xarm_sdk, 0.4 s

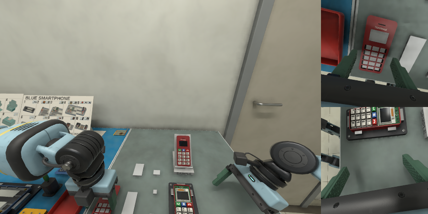R 483 -81 54, -26 50 -83, 89 46 0, 109. L 344 276 41, -1 0 -100, 32 -95 -1, 68. Base. Head 22 22. Camera 232 35 437, 86 35 -38, 37 -93 0
right.set_servo_cartesian([482.5, -80.8, 54.4, 180.0, -34.1, 117.2])
right.set_gripper_position(839)
left.set_servo_cartesian([344.2, 276.4, 41.2, -179.7, 0.2, 18.9])
left.set_gripper_position(526)
base.move(0.0, 0.0, 0.0)
head.move(22.0, 22.0)

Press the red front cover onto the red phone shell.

right.set_servo_cartesian([482.5, -80.9, 54.4, 180.0, -34.1, 117.2])
left.set_servo_cartesian([341.8, 276.4, 26.1, -179.8, 0.1, 19.0])
